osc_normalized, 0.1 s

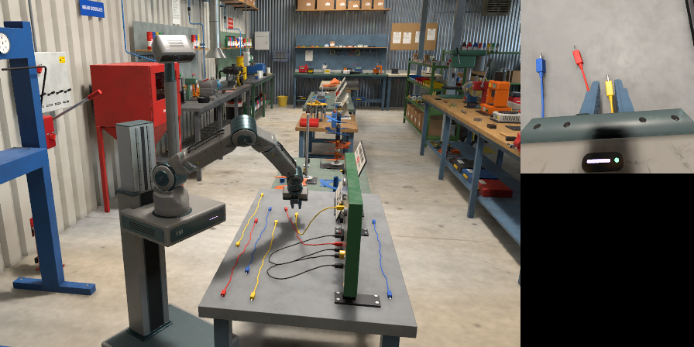R 372 478 55, -26 51 -82, 89 45 0, 22. Base. Camera 1415 -1191 773, -58 77 -28, 80 60 0

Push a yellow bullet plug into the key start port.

[0.004, -0.003, -0.062, 0.000, -0.002, 0.008, 0.60, 0.000, 0.000, 0.000]
